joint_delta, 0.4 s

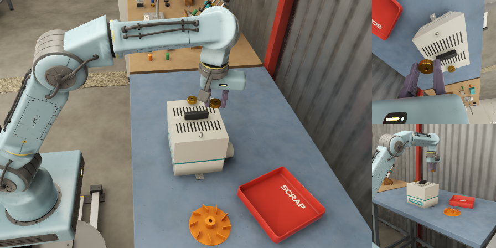R joints 11 27 17 62 -44 112 -111, 599 -15 253, -1 1 -100, -98 21 1, 29. Torso joints 393. Base. Camera 437 -581 715, 13 72 -68, 99 -15 3

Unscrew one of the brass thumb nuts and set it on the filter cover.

R458520450528554428950471 B500500500
